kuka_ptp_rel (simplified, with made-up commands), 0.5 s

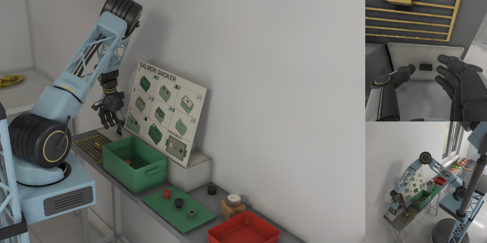R joints -26 51 36 99 -53 39 -7, 538 557 58, 16 7 -99, -15 99 5, 52, tips 0 -39 176, 30 36 178, 0 36 178, -30 36 178. Torso joints 561. Camera -201 -1145 929, 49 76 -42, 85 -53 3

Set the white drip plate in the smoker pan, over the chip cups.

PTP_REL {A1 -0.19, A2 2.85, A3 -0.01, A4 -4.36, A5 1.69, A6 3.14, A7 -1.97}
GRIP(49.7)
SET_thumb({thumb_x 0.0, thumb_y 1.4, thumb_z -0.1})
SET_index({index_x 0.0, index_y -2.4, index_z -0.1})
SET_middle({middle_x 0.0, middle_y -2.4, middle_z -0.1})
SET_ring({ring_x 0.0, ring_y -1.3, ring_z 0.0})
